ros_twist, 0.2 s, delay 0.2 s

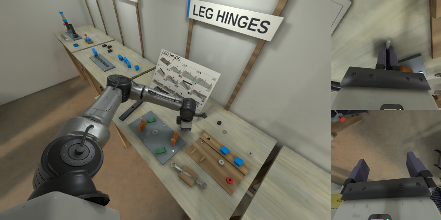R 299 -359 257, 0 0 -100, 0 -100 0, 94. L 445 421 8, 0 0 -100, -39 -92 0, 6. Base. Head 68 49. Camera 189 72 648, 25 61 -75, 93 -37 0

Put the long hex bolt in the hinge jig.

right_twist: {linear: {x: 0.000, y: 0.000, z: 0.000}, angular: {x: 0.00, y: 0.00, z: 0.00}}
right_gripper: {position: 0.094}
left_twist: {linear: {x: 0.000, y: 0.000, z: -0.002}, angular: {x: 0.00, y: 0.00, z: 0.00}}
left_gripper: {position: 0.019}
cmd_vel: {linear: {x: 0.000, y: 0.000}, angular: {z: 0.00}}
head: {pan: 0.00, tilt: 0.00}
